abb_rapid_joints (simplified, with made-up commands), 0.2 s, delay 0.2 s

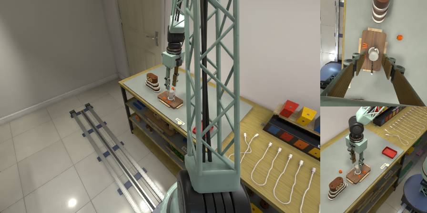R joints 40 35 106 1 39 -41, 602 -476 152, 2 0 -100, 0 -100 0, 55. Torso joints 92. Camera 40 154 727, 53 -50 -68, -68 -73 0
MoveAbsJ [40.2,35.0,105.9,1.3,38.5,-41.3], v10, fine, tool0;
g_MoveTo 55.3;
Set_torso [92.3];

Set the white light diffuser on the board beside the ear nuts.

MoveAbsJ [40.2,35.9,106.3,0.4,38.0,-40.7], v20, fine, tool0;
